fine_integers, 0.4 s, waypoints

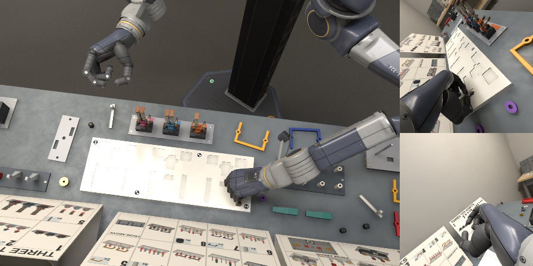R 524 -79 331, 68 69 -26, 74 -61 29, 8, tips 18 31 107, 18 63 108, 7 44 74, -10 40 66, -22 39 60. L 462 263 21, 18 11 -98, -50 86 0, 0, tips 18 -35 106, 19 -55 108, 7 -44 72, -10 -40 63, -21 -39 57. Base. Camera 705 274 1006, -30 -19 -93, -60 80 2
52403,-7912,33060,-19446,-11946,-16993,763,1768,3080,10656,1818,6312,10812,668,4374,7394,-969,4041,6583,-2161,3892,5999,46199,26345,2070,-7650,28307,838,0,1751,-3512,10590,1876,-5463,10772,671,-4363,7159,-976,-4016,6339,-2143,-3941,5745,0,0,0

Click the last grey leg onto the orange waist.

52399,-7915,33064,-19439,-11937,-16998,786,1771,3073,10658,1816,6358,10805,669,4377,7407,-974,4044,6552,-2144,3885,6001,46196,26338,2066,-7651,28306,836,17,1761,-4206,10311,1985,-4737,10407,675,-4371,6659,-970,-4011,5861,-2096,-3942,5463,3,0,-2
